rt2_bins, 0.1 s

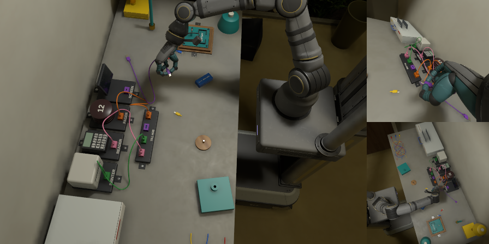R 525 4 160, -22 29 -93, 83 56 -2, 1, tips 15 29 90, 16 48 92, 5 38 52. Base. Camera 437 622 1047, 2 -44 -90, -99 -12 4

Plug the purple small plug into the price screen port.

0 138 128 133 116 121 143 255 128 129 127 129 127 127 128 128 128 128 128 128
